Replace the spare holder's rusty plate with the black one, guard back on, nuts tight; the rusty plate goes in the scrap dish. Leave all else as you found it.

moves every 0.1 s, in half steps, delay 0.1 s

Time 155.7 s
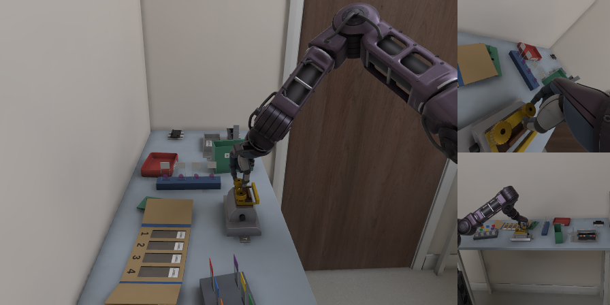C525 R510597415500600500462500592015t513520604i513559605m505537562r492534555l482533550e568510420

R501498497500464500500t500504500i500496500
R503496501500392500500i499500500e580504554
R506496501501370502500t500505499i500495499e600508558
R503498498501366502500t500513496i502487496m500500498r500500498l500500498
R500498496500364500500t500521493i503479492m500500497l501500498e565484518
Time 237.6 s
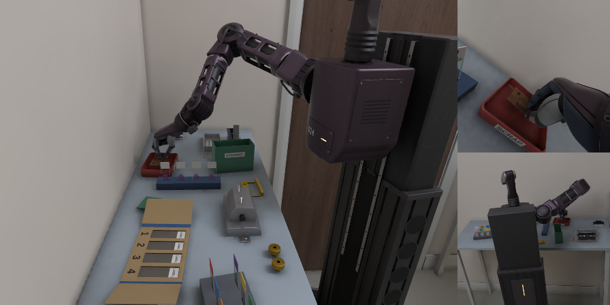C525 R451610475485599500401485504002t513531604i520545606m504545605r492535547l482535543e506524517

R503526498
R502512499
hold
R502498499
hold
hold
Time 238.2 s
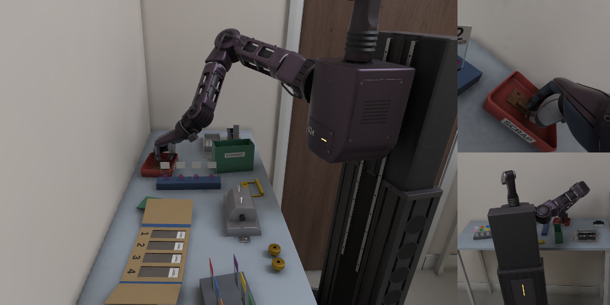C525 R451615475485599500401485504002t512531604i520544606m504545605r491536547l482535543e504528517

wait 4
Rt501506498i499496499m500497499
Rt501500500i500499500m500499500
R502498499t500498500i500502500m500502500
Rt500496500i500504500m500504500
Rt500494500i500512500m500508500r500500501l500500501
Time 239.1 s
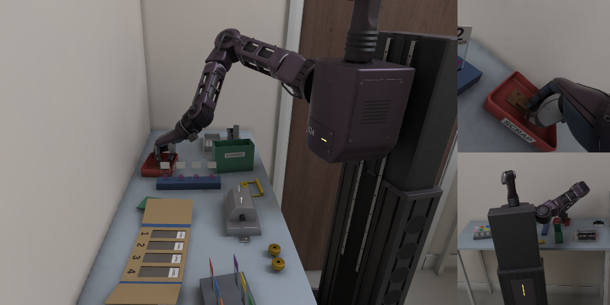C525 R451615475485599500401485504005t512529604i520546606m504547605r491536547l482535543e504528517

Rt500494500i500509499r501497503l501498502
Rt500498500i500505499r500498505l500498504
Rm501502500r500499503l500499503
R502488499r500500502l500500502e501488497
R502470499r500501503l500501503
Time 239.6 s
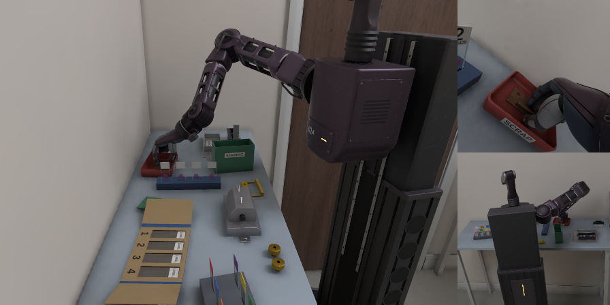C525 R452615475485599500401485504017t512524604i520554605m505554605r492534551l482533546e504528517

R502444499
R502420499r500501503
R502402499r500500502
R502394499e544424499
R500402512502500499500t500499500i500501500m500501500r500499501
